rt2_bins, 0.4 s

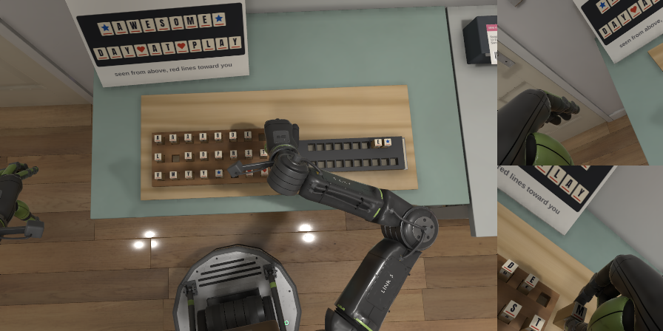R 513 -217 132, 0 0 -100, 99 -17 0, 4, tips 15 34 124, 15 62 125, 6 45 63, -10 42 56, -22 42 51. L 481 313 244, 0 0 -100, -100 0 0, 96, tips 15 12 123, 21 -106 124, 4 -106 125, -13 -107 122, -28 -104 102. Base. Camera 329 -125 1060, 15 -3 -99, -20 -98 -1

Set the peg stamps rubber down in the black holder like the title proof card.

0 118 55 128 128 128 128 255 128 128 128 128 128 128 128 128 128 128 128 128 128 128 128 128 128 128 128 128 128 0 128 128 128 128 128 128 128 128 128 128 128 128 128 128 128 128 128 128
